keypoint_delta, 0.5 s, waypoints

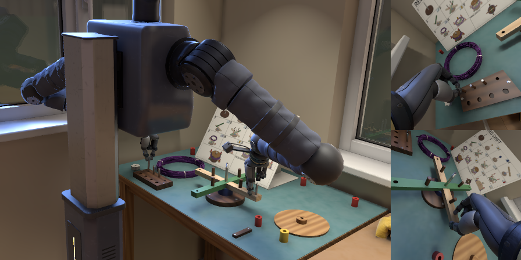R 199 574 1296, 0 100 0, 2 0 100, 10, tips 15 29 124, 15 64 125, 6 43 74, -10 40 66, -21 40 59. L -156 578 1571, -1 100 0, -67 0 -74, 0, tips 15 -37 124, 17 -55 126, 6 -44 65, -9 -41 58, -21 -40 53. Base. Camera 658, 1 28 96, 100 -4 0

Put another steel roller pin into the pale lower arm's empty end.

R500500500500500496500500505t500500500i500500500m500500499l499500500 L593450465498500504503500498t503489497i501511495m500499498r499498498l500498498 B500500500
